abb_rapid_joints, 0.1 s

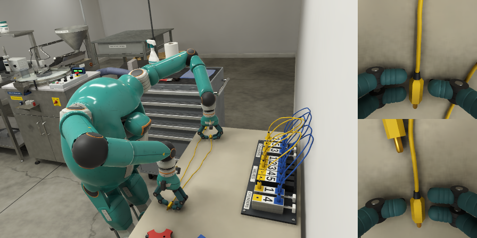R joints 98 67 -103 123 82 -66 81, 370 -214 -2, 1 -8 -100, 100 -6 1, 22, tips 0 -20 128, 12 18 128, -12 19 130. L joints 97 81 -107 121 85 -62 79, 375 309 -2, -1 7 -100, -95 -32 -1, 21, tips 0 20 128, 12 -19 128, -12 -19 130. Torso joints 469. Base. Camera 763 -923 737, -38 82 -43, 92 37 -10
T_ROB_R: MoveAbsJ [97.7,66.6,-102.9,123.5,81.6,-66.0,81.5], vmax, fine, tool0;
T_ROB_R: g_MoveTo 21.7;
T_ROB_R: Set_thumb [0.0,-20.1,127.7];
T_ROB_R: Set_index [11.5,18.4,128.3];
T_ROB_R: Set_middle [-11.5,19.0,129.7];
T_ROB_L: MoveAbsJ [96.8,80.7,-107.1,120.9,84.5,-61.9,79.1], vmax, fine, tool0;
T_ROB_L: g_MoveTo 21.4;
T_ROB_L: Set_thumb [0.0,19.6,127.7];
T_ROB_L: Set_index [11.5,-18.7,128.4];
T_ROB_L: Set_middle [-11.5,-19.0,129.6];
Set_torso [469.2];
Set_base [0.0,0.0,0.0];

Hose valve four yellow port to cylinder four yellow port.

T_ROB_R: MoveAbsJ [97.7,66.0,-103.2,123.1,81.2,-66.2,81.4], vmax, fine, tool0;
T_ROB_R: Set_thumb [0.0,-19.1,128.7];
T_ROB_R: Set_index [11.5,18.4,130.3];
T_ROB_R: Set_middle [-11.5,17.0,129.7];
T_ROB_L: MoveAbsJ [96.5,80.4,-107.3,120.8,84.1,-61.5,79.3], vmax, fine, tool0;
T_ROB_L: g_MoveTo 22.7;
T_ROB_L: Set_thumb [0.0,21.1,128.9];
T_ROB_L: Set_index [11.5,-19.7,131.4];
T_ROB_L: Set_middle [-11.5,-19.3,130.6];
Set_torso [467.1];
Set_base [0.1,-0.2,0.0];
